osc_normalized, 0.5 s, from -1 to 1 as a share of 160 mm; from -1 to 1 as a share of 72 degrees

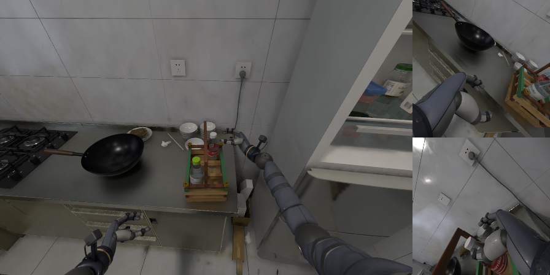R 719 -241 235, 50 87 -1, 87 -50 0, 56, tips 15 11 124, 23 82 126, 6 83 125, -10 40 66, -22 40 59. L 426 152 133, 38 -77 -51, -81 -54 21, 57, tips 15 -11 125, 24 -82 126, 6 -83 126, -10 -40 66, -22 -39 59. Base. Head -13 39. Camera 134 -19 720, 76 -17 -63, -22 -98 0

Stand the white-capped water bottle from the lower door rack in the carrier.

[-0.033, -0.047, 0.809, 0.003, -0.002, -0.009, -0.18, 0.000, 0.000, 0.000, 0.000, 0.000, 0.000, 0.000, 0.000, 0.000, 0.000, 0.000, 0.000, 0.000, 0.000, 0.000, 0.000, 0.000, 0.000, 0.000, 0.000, 0.000, -0.18, 0.000, 0.000, 0.000, 0.000, 0.000, 0.000, 0.000, 0.000, 0.000, 0.000, 0.000, 0.000, 0.000, 0.000, 0.000, 0.000, 0.000, 0.000, 0.000, 0.000]
